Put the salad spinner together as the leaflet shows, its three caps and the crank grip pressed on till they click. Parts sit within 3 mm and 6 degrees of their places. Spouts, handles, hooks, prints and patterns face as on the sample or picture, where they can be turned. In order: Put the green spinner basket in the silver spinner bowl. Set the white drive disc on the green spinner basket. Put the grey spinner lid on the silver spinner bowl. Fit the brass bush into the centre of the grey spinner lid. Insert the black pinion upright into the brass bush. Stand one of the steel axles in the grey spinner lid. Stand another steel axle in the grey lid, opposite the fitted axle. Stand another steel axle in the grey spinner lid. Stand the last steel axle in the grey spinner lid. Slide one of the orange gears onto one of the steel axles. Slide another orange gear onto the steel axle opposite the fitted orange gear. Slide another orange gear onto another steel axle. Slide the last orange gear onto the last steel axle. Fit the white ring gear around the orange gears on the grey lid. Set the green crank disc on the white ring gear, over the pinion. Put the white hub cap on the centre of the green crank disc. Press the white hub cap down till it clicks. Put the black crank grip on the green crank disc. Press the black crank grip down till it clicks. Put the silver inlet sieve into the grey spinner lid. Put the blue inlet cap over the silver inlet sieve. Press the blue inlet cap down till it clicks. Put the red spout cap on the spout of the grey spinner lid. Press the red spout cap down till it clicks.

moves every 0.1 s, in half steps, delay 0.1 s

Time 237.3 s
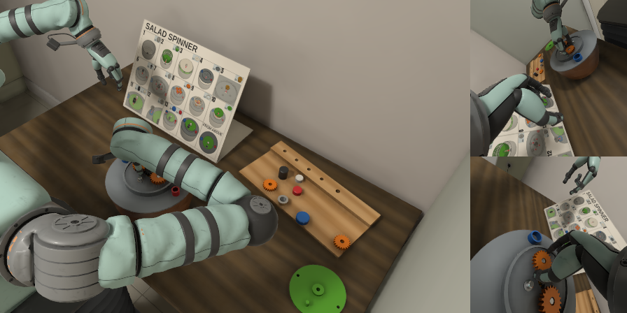C548 R449685407500600500488500599027t512512605i512567606m506536558e514652344 L423666460500600500412500548024t513486604i513436605m506464562e334637459

R512450505500508500500t500498500i500502500m500500503
R541450520500512500500t500497500m500500502
R574456534500514500500
R592466528500516500500
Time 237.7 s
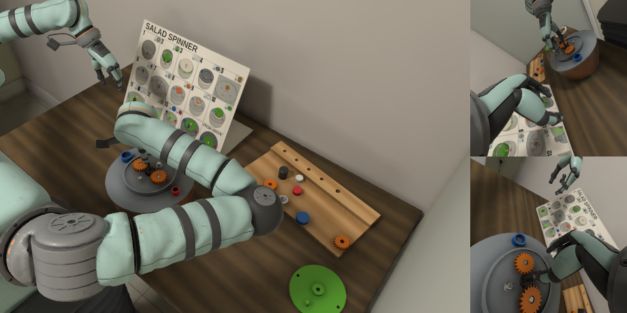C548 R455676411500600500495500600029t512510605i512569606m506536562e516645344 L423666460500600500412500548024t513486604i513436605m506464562e334637459

R599474517501516498500
R604482502501518498500
R603488488501520498500e517498438
R602492479501520498500
